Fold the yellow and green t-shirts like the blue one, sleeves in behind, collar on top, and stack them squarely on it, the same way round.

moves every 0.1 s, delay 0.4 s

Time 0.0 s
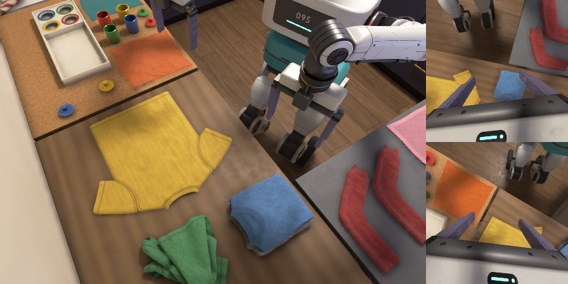C559 R471645436500600500578500438128e473593510 L550645349500600500578500438128e622590365

hold
B505500502
B518500507
B534500513
B543501516
B543501516
B533500512
B517500506
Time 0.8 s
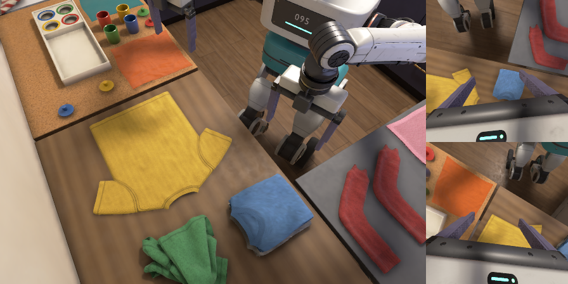C559 R468645431500600499579500439128e471593507 L549645345500600500579500439128e621590363

B504500496
B500500482
B502500466
R498501500 L498501500 B505500451
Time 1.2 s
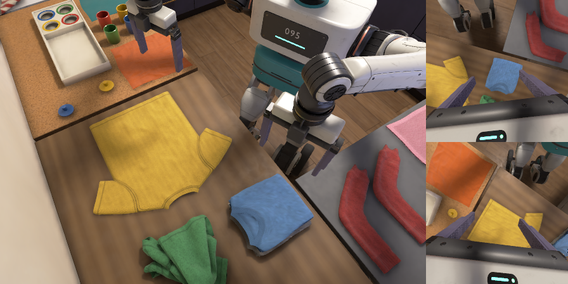C559 R460646412500600500582500442128e459593487 L544646329500600501582500443128e615590350

R499501501 B506500440
L499500501 B507500434
B507499432
R500500500 L499500500 B507499434
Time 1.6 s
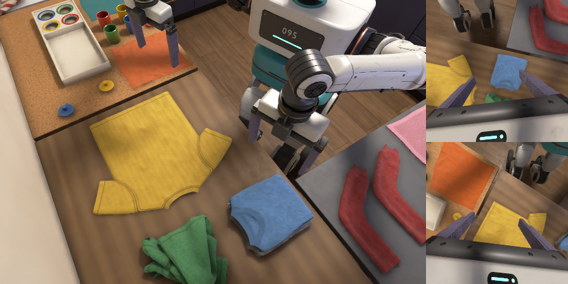C559 R456645420500600500577500437128e460593492 L534645332500600500577500437128e609590347

B507500441
B506500451
L501500499 B504500464
L501500499 B502500480
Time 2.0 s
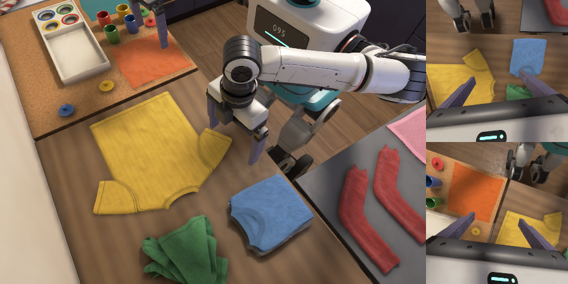C559 R449646444500600500563500422128e467593513 L507645341500600500563500422128e585590341

R500499499
R500499498 L502500498
L501500499
hold
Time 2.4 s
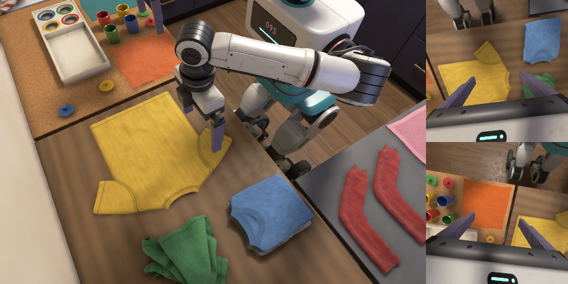C559 R447646460500600500552500414128e476593527 L491645351500600500552500414128e565590340

hold
R501503497500497500497 L501504501500497500497
R501508493500492500488 L503508503500492500489
R502513489500487500500 L504512505500487500500
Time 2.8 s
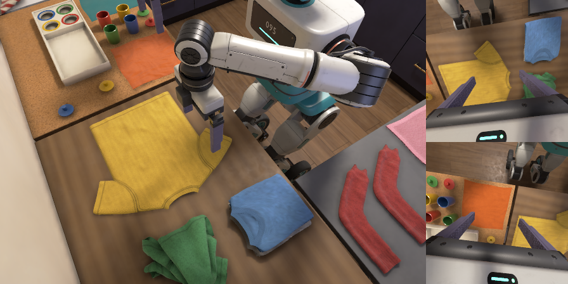C559 R448645460500600500552500414128e476593528 L491645350500600500552500414128e564590340

R502516486500484500480 L504516507500484500491
R503517484500483500500 L505518508500483500500
R503518484500482500493 L505518508500482500493
R503518484499482500500e494503490 L505517508500482500500
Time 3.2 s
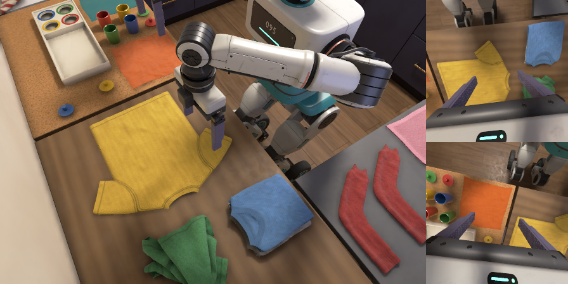C559 R448648458500600500558500419128e475593527 L492648351500600500559500419117e565591339

R502518484499482500492 L505518508500482500492e504497500
R502518484500482500500 L505518508501482500500e504497501
R503518484500482500491 L505518508501483500493
R503517484500483500500 L505518508500483500500
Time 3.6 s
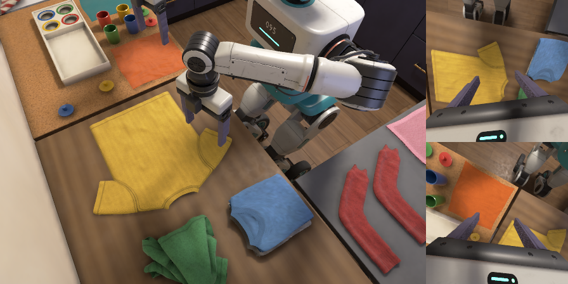C559 R449655451500600500578500437101e472596523 L494655355500600500578500438103e567591338

R502517484499483500492 L505517509500482500492
R502518485499482500500 L506517508500482500500
R502518485500482500492 L505517508500482500492
R503518484500482500500e495503485 L505518508500482500500
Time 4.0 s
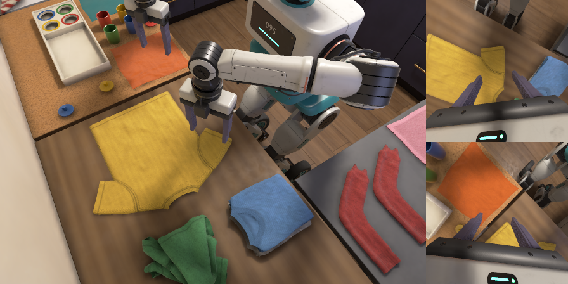C559 R450664444500600500592500461084e469597517 L496664358500600500592500461088e568590338

R503518484499483500492 L505518508500483500493
R503517484499483501500 L505518508500483500500e499502498
R502517484500482501492 L505518508500482500492e498506496
R502518484500482500500 L505518508501482500500e498505497
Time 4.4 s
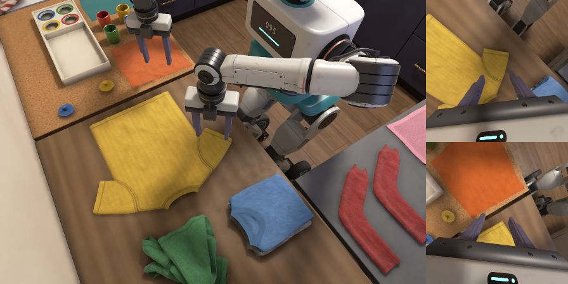C559 R451671437501600500599500488068e465601511 L498671362500600500599500488072e568590338

R502518484500482500492 L505517508500482501493e497506497
R503518484500482500500 L505517509500482500500e496509495
R503517485500483500494 L505517508500483500495e496510494
R502515487499485500500 L504516507500485500500
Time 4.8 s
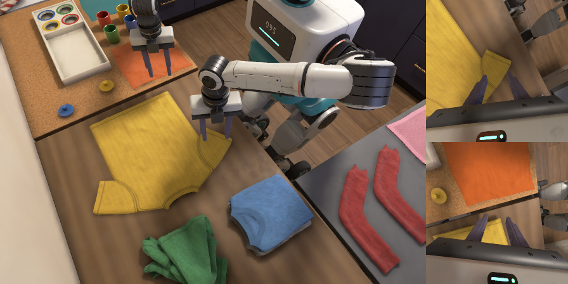C559 R452679430500600500599500515052e463603505 L501679366500600500599500515057e567591338

R502513488499487500500 L504513506500487500497
R501510491500491500500 L503510504500490500500
R501506494500494500500 L502506503501494500500
L501503501500497500500
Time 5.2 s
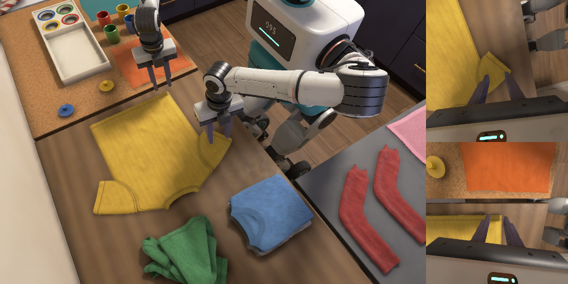C559 R454687423500600501591500541038e461607497 L503687369500600500592500540045e566594336

R500500500499499500497
R500500500500500500497
hold
hold
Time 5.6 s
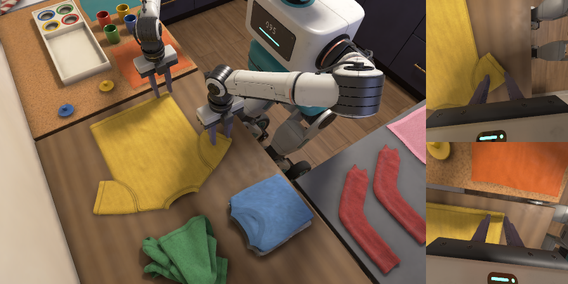C559 R454691420500600500585500552038e460610493 L504691371500600500585500552042e564595337

hold
hold
hold
R500507500 L500507500
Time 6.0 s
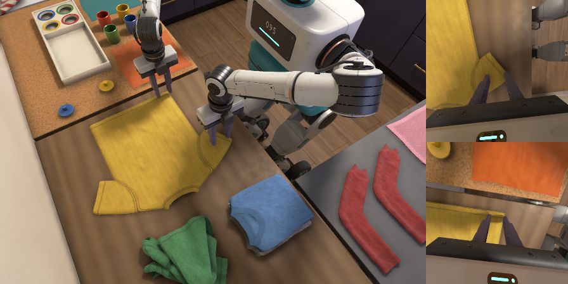C559 R454691420500600500585500552035e460610493 L504691371500600499585500552042e564594337

R500513500 L500513501e496510495
R500513500 L500513500e497513493
R500509500 L500509500e498510494
R500506500 L500505500
R500505500 L500504500
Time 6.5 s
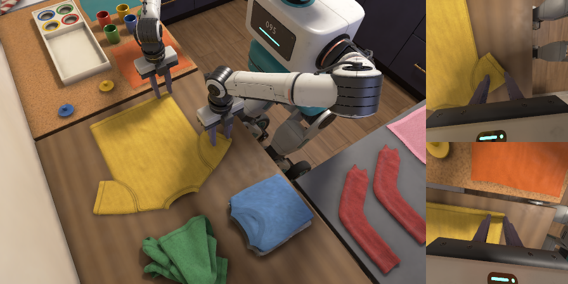C559 R454693420500600500585500552035e460610493 L504693371500600500585500552042e564595337

L500505500
hold
hold
R500503500500500499496 L500503500501500500494
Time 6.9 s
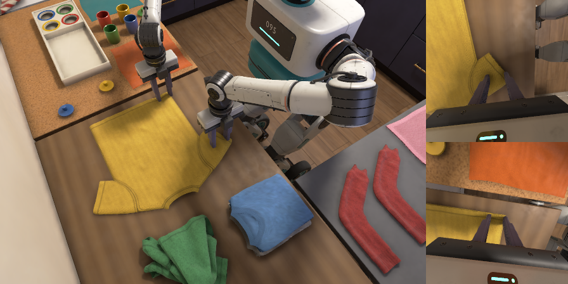C559 R454696420500600500585500552035e459612493 L504696371500600499585500552042e562599334

R500503500500500499490 L500502500500500500490
R500502500 L500502500500500500490
L500502500500500500490
hold
hold
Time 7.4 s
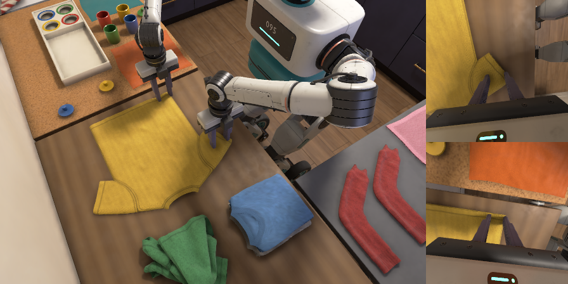C559 R454696420500600500585500552035e459612493 L504696371500600500585500552042e563599334

hold
L500502500500500500497
hold
hold
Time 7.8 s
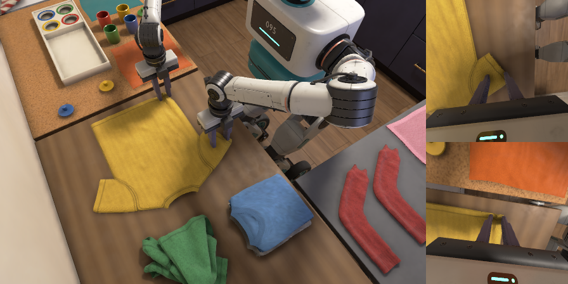C559 R454696420500600500585500552025e459612493 L504696371500600500585500552033e563599334

hold
R501503500500500500495 L500502500500500500494
hold
hold
R500502501
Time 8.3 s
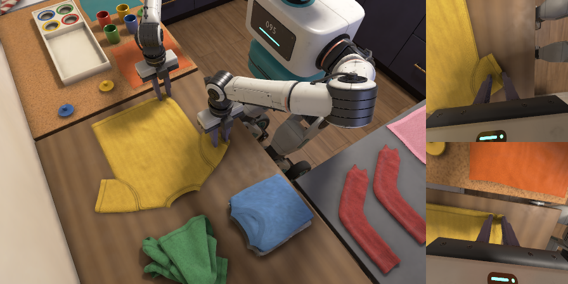C559 R454696420500600500585500552025e459612493 L504696371500600500585500552029e563599334

R500502501500500499495 L500502499500500500494
hold
hold
R500503500501500499494 L500502500500500500494
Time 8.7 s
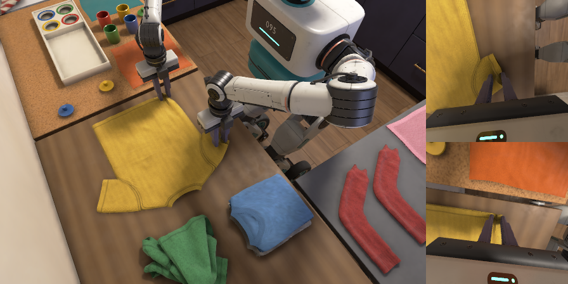C559 R454696419499600500585501552020e459612493 L504696371500600500585500552024e563599334

hold
R500503500500500500500
hold
R500503501500500500497 L500502499500500500496
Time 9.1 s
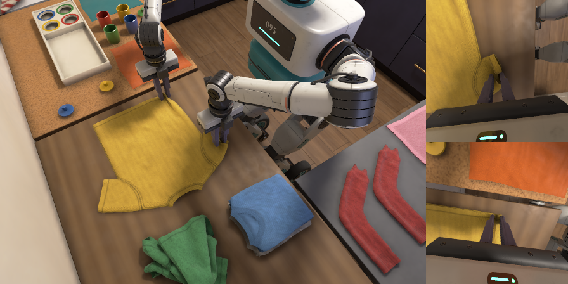C559 R454696420500600499585501552010e459612493 L504696371500600500585500552013e563599334

hold
L501502500500500499497
hold
hold
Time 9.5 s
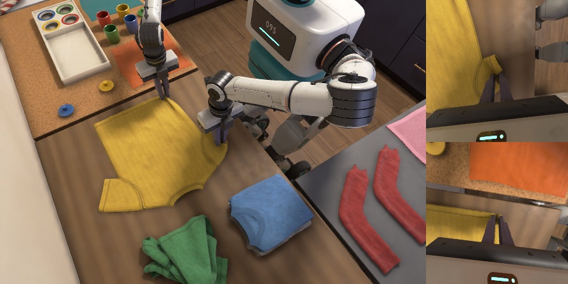C559 R454696420499600500585501553006e459612493 L504696371500600500585500552008e563599334

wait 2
L500502500500501500490
hold
L500502499500500500500
hold
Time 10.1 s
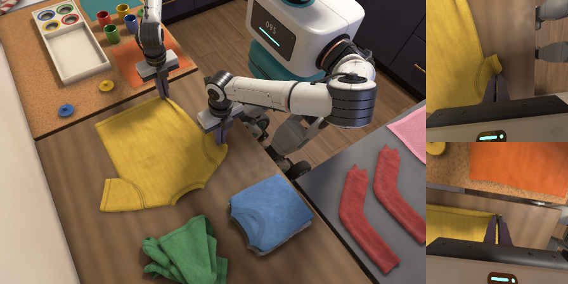C559 R454696420499600499585501553006e459612493 L504696371500600500585500553004e563599334

hold
hold
hold
hold
hold
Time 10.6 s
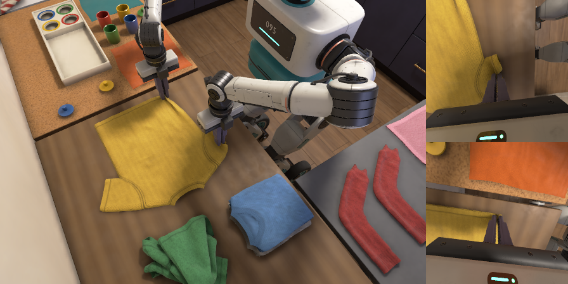C559 R454696420499600499585501553006e459612493 L504696371500600500585500552004e563599334

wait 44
R503500502 L503500502
R507498504 L507497504
R511496507 L512494507
R515494510e503491509 L516493509
R518496511 L518495511
R518498511 L518497511
R518500512 L518498511
R518500512 L518499511
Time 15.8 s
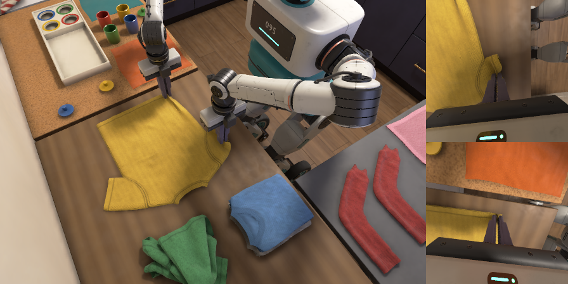C559 R457695421500600500585501552006e459611495 L507694372500600500585500552004e565598334

R519500511 L518499511e506493502
R519499511 L518499511
R519499511 L517497510
R518498511 L514493509499500501500
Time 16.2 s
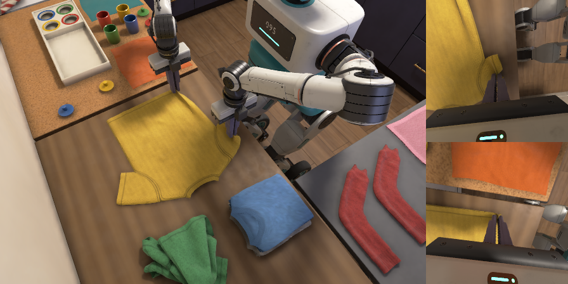C559 R465694426499600500585501552006e460608499 L515693377500600500585500552004e569596334

R514497509 L510488506498500502500
R509496506e503495504 L506484504498500503500
R503496502e502496501 L499482500
R499495499e501497499 L493482495
